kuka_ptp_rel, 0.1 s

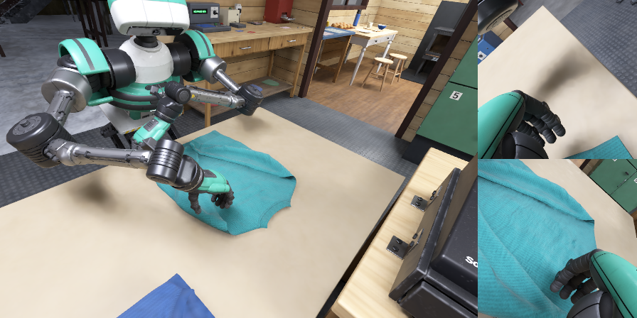R joints 91 40 -64 72 106 -83 -59, 610 -161 867, 1 0 -100, 3 100 0, 38, tips 16 21 125, 21 73 125, 4 73 125, -13 74 122, -28 76 110. L joints 84 11 -72 113 72 -72 5, 342 -167 856, 0 -1 -100, 1 100 -1, 28, tips 15 -26 125, 21 -69 125, 4 -68 126, -12 -69 122, -28 -71 109. Torso joints 142. Base. Camera 924 -430 1331, -51 61 -61, 71 69 9

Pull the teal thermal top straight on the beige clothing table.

R: PTP_REL {A1 -0.64, A2 0.30, A3 -0.02, A4 0.56, A5 -0.32, A6 0.74, A7 0.45}
L: PTP_REL {A1 -0.43, A2 0.24, A3 -0.34, A4 -0.05, A5 -0.12, A6 0.38, A7 -0.66}
L: GRIP(27.6)
